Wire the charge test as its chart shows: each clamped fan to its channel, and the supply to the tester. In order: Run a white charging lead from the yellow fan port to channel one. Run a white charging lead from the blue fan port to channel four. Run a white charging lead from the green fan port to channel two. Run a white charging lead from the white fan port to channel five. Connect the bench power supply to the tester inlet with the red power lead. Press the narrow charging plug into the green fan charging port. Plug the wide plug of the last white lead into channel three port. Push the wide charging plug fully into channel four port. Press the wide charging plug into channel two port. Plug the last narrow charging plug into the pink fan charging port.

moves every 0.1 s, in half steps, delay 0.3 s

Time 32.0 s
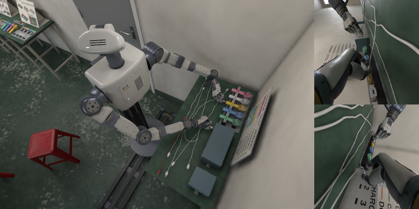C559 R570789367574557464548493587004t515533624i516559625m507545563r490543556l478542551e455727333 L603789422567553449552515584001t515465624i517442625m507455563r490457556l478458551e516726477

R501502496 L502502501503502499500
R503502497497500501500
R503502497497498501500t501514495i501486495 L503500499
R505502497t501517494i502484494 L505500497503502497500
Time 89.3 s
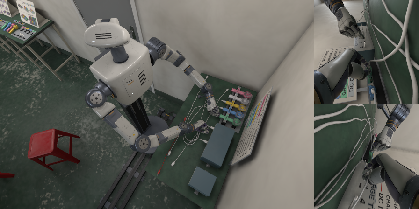C559 R562788359574557464547495588003t511534624i516559625m506545562r490543555l478542550e455720318 L589789391569553451548517586000t515464624i516443624m506455562r490457556l478458551e517728485

hold
R506502500514510494500 L513502493503500499500
R513502500524518489500 L514500494505502497500
R511504497524518489500t505519494i503483494 L514500494504502495500
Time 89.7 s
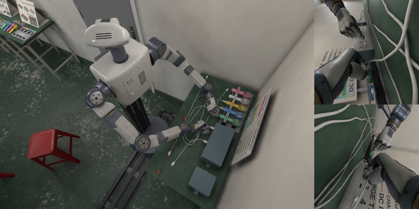C559 R563789359574557464547495588003t511534624i516559625m506545562r490543555l478542550e455720319 L589789391569553451548517586000t515464624i516443624m506455562r490457556l478458551e517728485

R511502493515514492500t505518495i503485495e468544549 L516502495501502496500t504468485
R507506490t505521493i503482493e486520525 L514504494
Rt505519494i502483494e498502506 L515506492
R506504494498498499500t505517494i502484494
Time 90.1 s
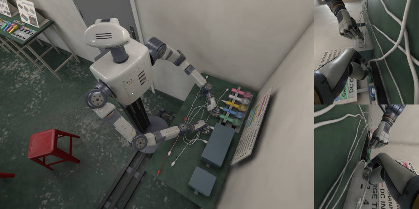C559 R565788359574557464555480581003t511534624i516559625m506545562r490543555l478542550e447731329 L589789391569553451550514586000t515464624i516443624m506455562r490457556l478458551e518728485

L513502492
R503504497499498502500
R503502499499498502500
R504502495497498501500 L513500493
